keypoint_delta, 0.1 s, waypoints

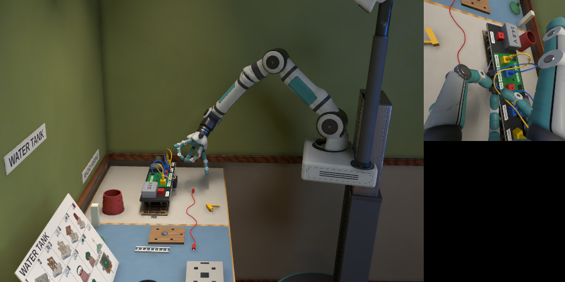R -101 752 1870, -48 70 -53, -63 15 76, 24, tips 0 -20 133, 113 -37 129, 12 16 132, -12 16 133, -112 -37 129. Base. Camera 902, 1 33 94, 100 -3 0

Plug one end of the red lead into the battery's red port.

R486498420554520501547519480t500500500i499500501m500500500r499500501l500500500 B500500500
